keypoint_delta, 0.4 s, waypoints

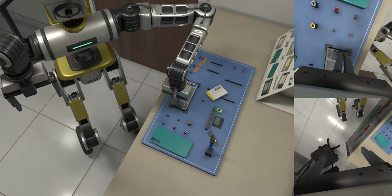R -347 677 450, 0 100 0, 92 0 40, 110. L 83 1023 650, 0 100 0, -90 0 44, 7. Base. Camera 1059, -3 83 55, 100 4 0

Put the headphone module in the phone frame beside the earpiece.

L500504500504500498496500502 B500500500
